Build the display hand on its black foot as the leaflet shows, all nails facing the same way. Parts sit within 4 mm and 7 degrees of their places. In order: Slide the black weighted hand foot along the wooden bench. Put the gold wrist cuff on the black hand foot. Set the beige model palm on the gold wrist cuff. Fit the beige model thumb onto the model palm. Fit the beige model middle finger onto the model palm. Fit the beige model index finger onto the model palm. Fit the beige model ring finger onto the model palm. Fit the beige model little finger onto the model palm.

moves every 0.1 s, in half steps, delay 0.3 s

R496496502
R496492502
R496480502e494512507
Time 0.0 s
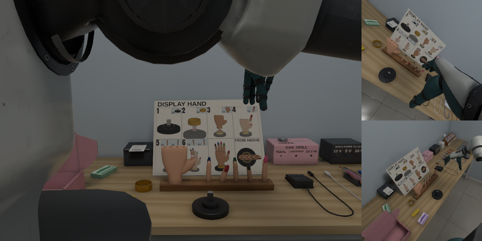C510 R542517412500600500497500600096t515488623i521606624m504606625r487607622l472604602e574493317

R498466501e487520514
R496452502e480516519
R496444500e477508523
R496436500e478496525
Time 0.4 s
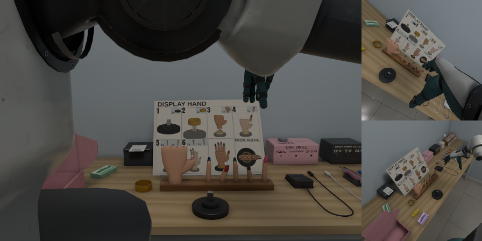C510 R542513412500600500497500600096t515488623i521606624m504606625r487607622l472604602e573496319

R496442502e482484519
R496448502e487474510
R496450502e490468507
R496448502e492464506
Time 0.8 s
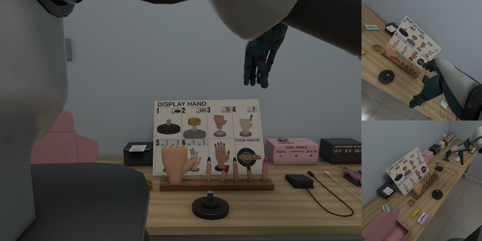C510 R542502412500600500497500600096t515488623i521606624m504606625r487607622l472604602e569496324

R496452502e494462502
R496454502e496460500
R496452502e497458499
R496452502e499456498
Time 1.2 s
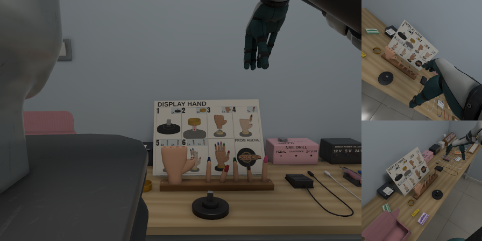C510 R542492412500600500497500600096t515488623i521606624m504606625r487607622l472604602e566490326

R496460502e503454492
R496474502e504462489
Re504480489
hold
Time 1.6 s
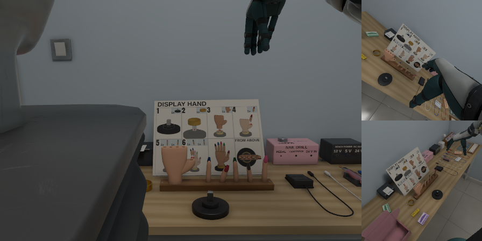C510 R542483412500600500497500600096t515488623i521606624m504606625r487607622l472604602e565482326

hold
R497494499
hold
hold
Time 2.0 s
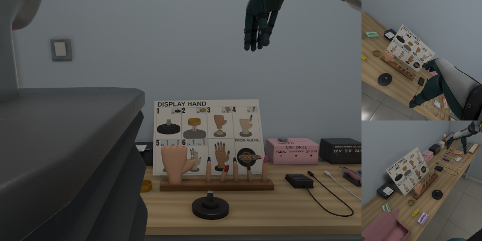C510 R542483412500600500497500600096t515488623i521606624m504606625r487607622l472604602e565480325

Rt500498500i500503499m500501500
Rt500492496i500510495m500506497r500503499l500501499
Rt499484491i500517489m500513492r500510495l499506496
Rt501480487i500520485m500520486r500516490l498513490
Rt500483487i500516487m500515488r500517487l498517486
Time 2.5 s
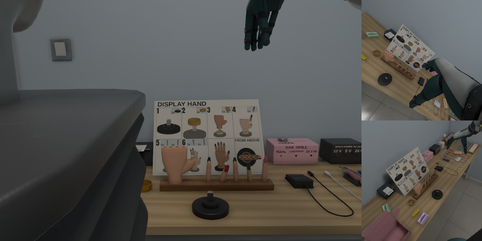C510 R542482412500600500497500600096t515487622i521607624m504607625r487607622l472604602e565480325

Ri500509491m500511490l498515485
Rm500506495r500508493l499509490
Rt498499498r500506495
Rt500502502i500498502m500499502r500499501l501499501
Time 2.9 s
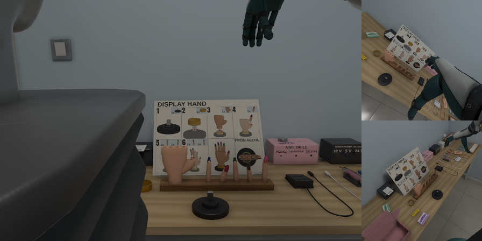C510 R542482412500600500497500600096t515466609i521628609m504626612r487624611l470618592e565480325

R491494504500496500500t501509508i500489510m500488510r500488509l502495506
R480492509500488500500t501512510r500488510
R461502517500474500500t501512509i500488509m500488509r500490508l501495505
R441520525500458500500m500494504l500496504
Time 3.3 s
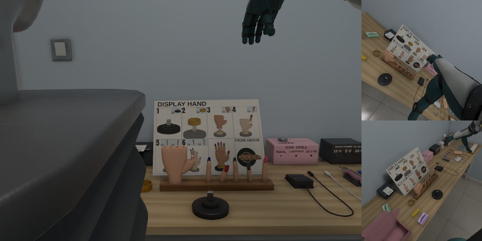C510 R542482412500600500496500600096t514465608i521628608m504629610r487628607l470621588e565480326

R425544533500446500500t500502502m500498500l500496504
R417564536501442497500t500492494m500499500l500499501
R419576535501442497500t500497497l500499501
R424578531502446499500t500500499
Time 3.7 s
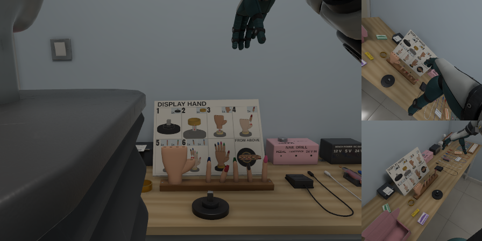C510 R534485416499600500475500597096t515478618i521615619m504616620r487616616l472615594e553491337

R442580523500458500500t500502501l500499501
R462580514500472500500t500501501
R483580505500486500500t500502501
R493580499t500508504i500496502m500498501
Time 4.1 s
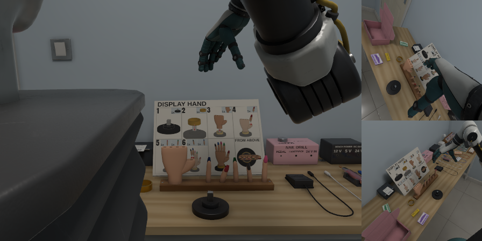C510 R518501423500600500440500580096t515475616i521615619m504615620r487616617l472613596e534504344

R497580497t500519507i500490504m500494502
R497580497502500499500t500499500i500501500m500501500
R497578499t500495498i500504498
R499580498t500491496m500504499
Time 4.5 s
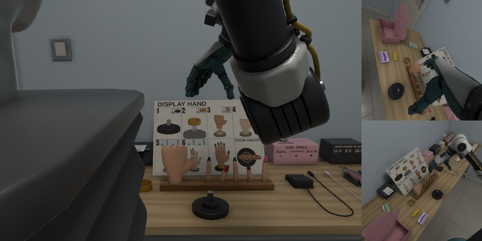C510 R515518424500600499433501574096t515480618i521613620m504614620r487616617l472613596e529510339

R499580498
R499580498
R499580498
R497580499
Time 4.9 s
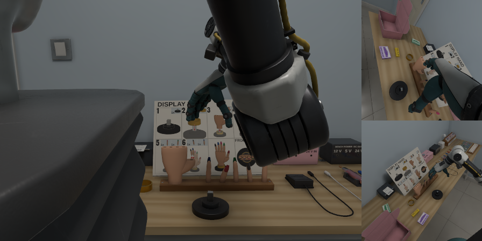C510 R515535424500600500433500574096t515479618i521614619m504616620r487616617l472613596e526515334

R497580497t501500500
R497578499
R499576498
R499576498t499500500
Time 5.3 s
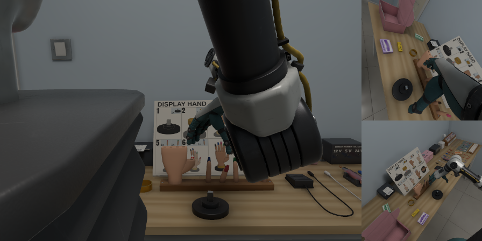C510 R515552424500600500433500574096t515479617i521615619m504616620r487616617l472613596e522518331

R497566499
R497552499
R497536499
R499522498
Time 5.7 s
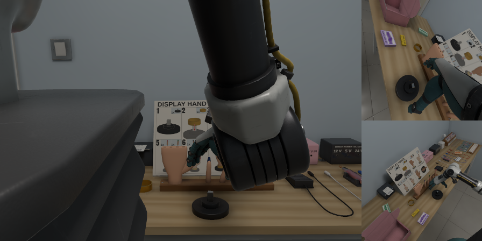C510 R515568424500600500433500574096t515479618i521615619m504616620r487616617l472613596e518519330

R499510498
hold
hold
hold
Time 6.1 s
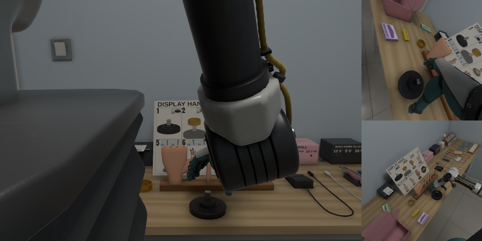C510 R515575424500600500433500574096t515479618i521615619m504616620r487616617l472613596e517520331

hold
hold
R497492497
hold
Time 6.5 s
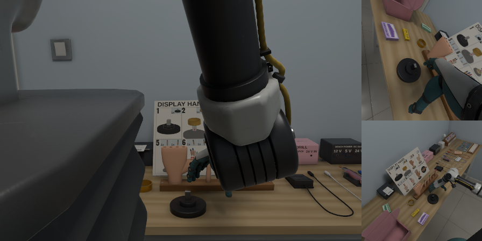C510 R515576424500600500433500574096t515479618i521615619m504616620r487616617l472613596e517520331

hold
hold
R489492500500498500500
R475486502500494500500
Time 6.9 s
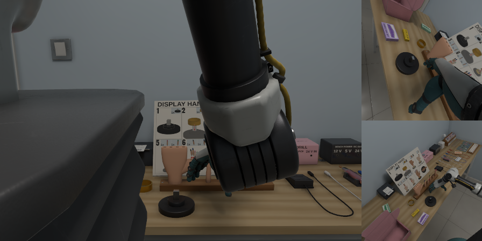C510 R515575424500600500433500574096t515479618i521615619m504616620r487616617l472613596e517520330

R450484504500490500500
R429490507500486500500
R416506508500482500500
R417524510500482500500
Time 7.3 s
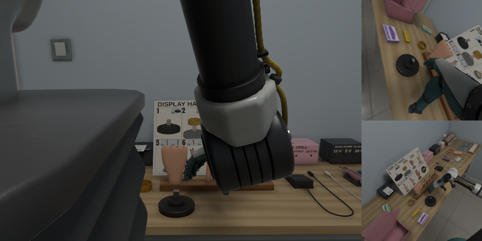C510 R510574424500600500430500572096t515479618i521615619m504616620r487616617l472613596e514520331

R433544507500486500500
R456554504500490500500
R478552501
R491542500
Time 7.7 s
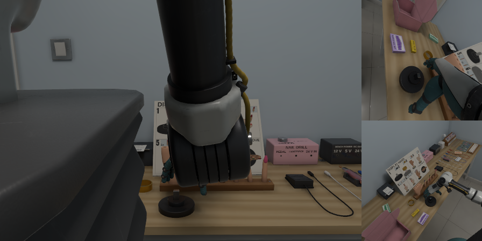C510 R495578426500600500423500563096t515479618i521615619m504616620r487616617l472613596e502520336

R497528499502500499500
R498516496
R499506498
hold
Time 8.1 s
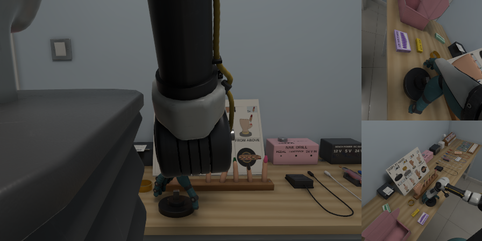C510 R492588427500600500421500562096t515479618i521615619m504616620r487616617l472613596e500519339

R497496499
Rt500504503i500495503m500495503r500494503l500495503
hold
Ri500495503m500494503r500495503l500496503
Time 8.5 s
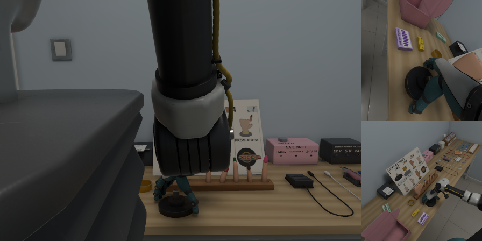C510 R492589427500600500421500562096t515479618i521615619m504616620r487616617l472613596e500519339

Rt500505503i500495503m500495503r500496503l500495504
Rt500505503i500495503m500495503r500496502
Rt500505503i500494503m500495502r500494501l500495503
Rt500506502i500494502m500494500r500494500l500496502
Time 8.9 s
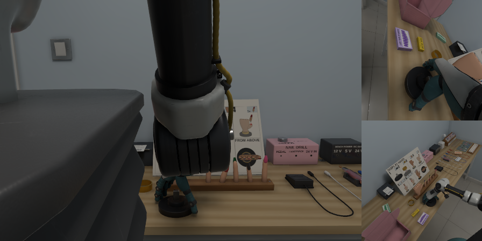C510 R492589427500600500421500562096t515483621i521609622m504609624r487610620l472608600e500519339

Rt500505502i500497501m500499500r500495500
Rt500506502i500501500r500494500l501500500
Rr500494500l500501499
Rt500516503i500488503m500493501r500497501l500497502
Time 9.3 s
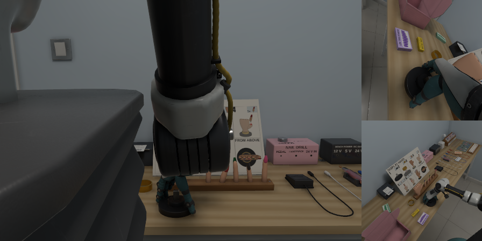C510 R492589427500600500421500562096t515490624i521604625m504606625r488602621l472601604e500519339

Rt501534503i499479504m500487501r500494501
Rt502548500i499472504m500483501r500492501
Rt501548500i499475504
Rt501549500r501493501
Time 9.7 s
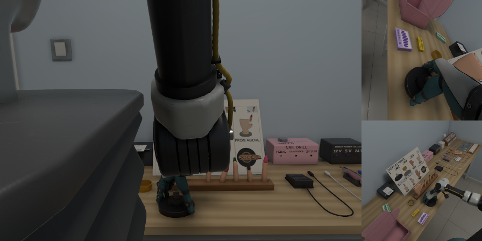C510 R492589427500600500421500561096t515492624i521603625m504605625r487600621l472600605e500519339

Ri499476503
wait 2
R499498498
R494494501500502500500
R483494505500504500500
R472494512500506500500
R460496517500508500500t501548501i499482502m501490500r501497500
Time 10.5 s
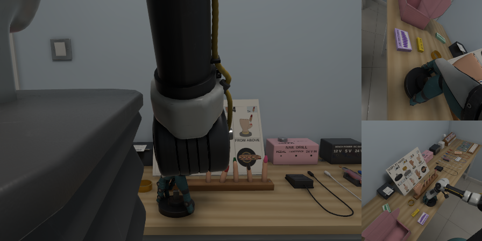C510 R491589427500600500421500562095t515492624i521601626m503603626r487598622l472598605e500519339

R449496522501508502500t501544503i499488502m501495500r500502499
R445498524501508502500t502539504i499494501m501499500r500506499
R452508519501506502500t504529502i500496499m500499500r500499500l500498501
R460510518t505526501i500500499r500496500
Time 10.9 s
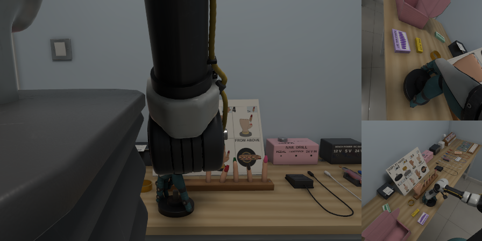C510 R489588429501600499424502565092t513488623i521593628m504596626r488594622l472598606e495518341

R467508514502502506500t506531502i500499499r500496501
R474508509502502506500t506535502i500501498m500498500r500497500
Rt506539501i501498497m500493499r500496500l501498501
R480506504t507550495i501487494m500485498r500497500l501488503
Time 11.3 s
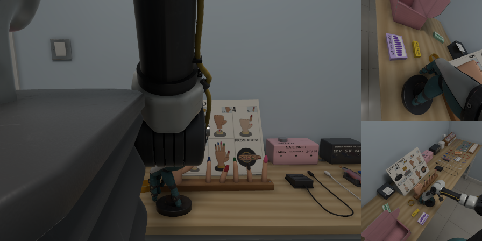C510 R483587432503600499426503568079t509492624i520579629m504594626r488594622l472597606e491517343

Rt508550494r500496500l501487503
Rt508550493i500491497r500496500
Rt507548493r500496500
R499500503500500500500t507549491i499491498m500497499r500495500l500499500
